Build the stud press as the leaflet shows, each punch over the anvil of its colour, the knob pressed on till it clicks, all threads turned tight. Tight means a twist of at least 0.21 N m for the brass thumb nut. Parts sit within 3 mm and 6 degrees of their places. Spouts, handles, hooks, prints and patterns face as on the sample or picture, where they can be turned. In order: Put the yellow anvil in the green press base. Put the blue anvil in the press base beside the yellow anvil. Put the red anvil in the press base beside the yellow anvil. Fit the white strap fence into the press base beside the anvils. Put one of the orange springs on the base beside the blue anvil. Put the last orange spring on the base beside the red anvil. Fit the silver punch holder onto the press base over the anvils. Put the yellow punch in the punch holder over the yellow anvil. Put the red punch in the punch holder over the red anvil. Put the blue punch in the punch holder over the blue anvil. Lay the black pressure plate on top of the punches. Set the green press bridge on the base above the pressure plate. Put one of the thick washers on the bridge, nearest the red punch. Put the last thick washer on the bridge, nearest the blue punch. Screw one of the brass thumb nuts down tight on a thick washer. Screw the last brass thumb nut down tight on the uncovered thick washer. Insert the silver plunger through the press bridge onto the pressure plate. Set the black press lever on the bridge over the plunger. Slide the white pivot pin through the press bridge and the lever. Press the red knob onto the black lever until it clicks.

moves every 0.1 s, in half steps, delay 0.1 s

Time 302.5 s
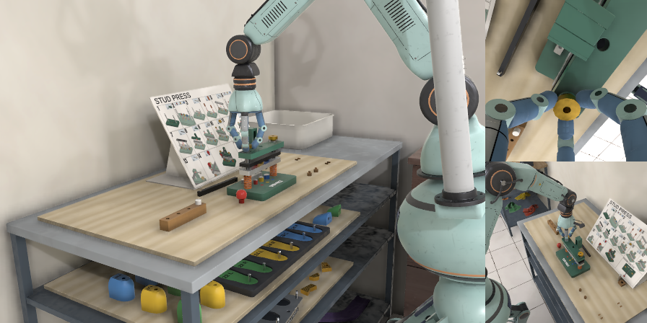C515 R500575572501600500583499444022t500482646i517510646m484509646e566462545

hold
R502498501500526500500
R502498501500570500500
R502500501500600500500
R502498501500610500500
R500498500500610500500
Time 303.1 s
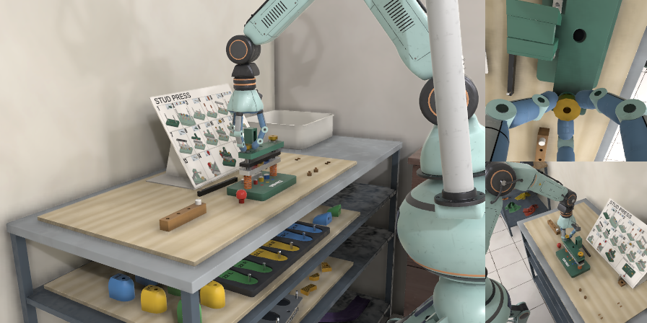C515 R500575573501600500532500405022t500482646i517510646m484509646e566461545

R500498500500610500500
R501498498500610500500
R501498498500610500500
R501498498500612500500
R501498498500610500500
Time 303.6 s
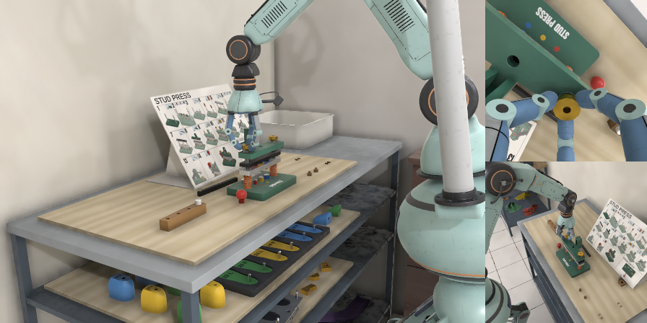C515 R501575573501600500434501425022t500482646i517509646m484509646e566462545

R501498498500612500500
R499498497500612500500
R499498497499612502500
R498498499499610502500
R498498499500610500500
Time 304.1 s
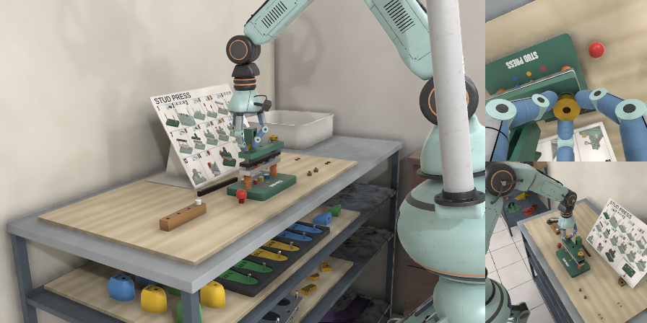C515 R501575573501600500400501510022t500482646i517509646m484509646e566462545

R498498499500610500500
R498498499500612500500
R498498499502612501500
R496498498502608501500
R498498499500610500500
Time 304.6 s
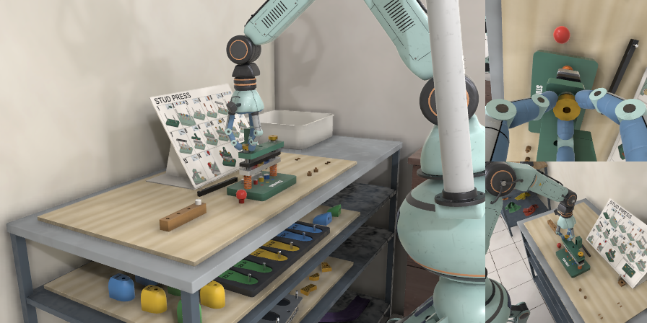C515 R501575572501600500458500591022t500482646i517509646m484509646e566462545

R497498501500610500500
R497498501502612501500
R497498501502610501500
R497498501502610501500
R497498501500612500500t500511495i487492493m514494494
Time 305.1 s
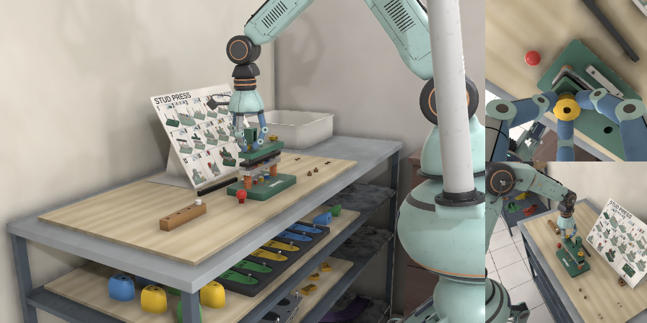C515 R501575572501600500558499582022t500482646i517510646m484509646e566462545

R499498502499610502500
R499498502502610501500
R499498502502612501500
R499498502500586500500
R501498503500542500500
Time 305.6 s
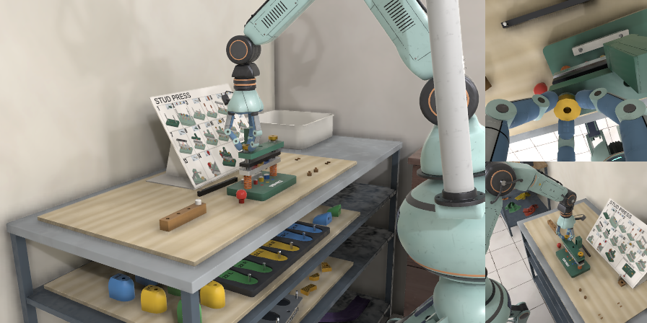C515 R500575572500600500600500494022t500482646i517510646m484510647e566462545

hold
hold
Rt500508497i490494495m510494495
Rt500503499i496498499m503498499
Rt500499500i501501500m499501500
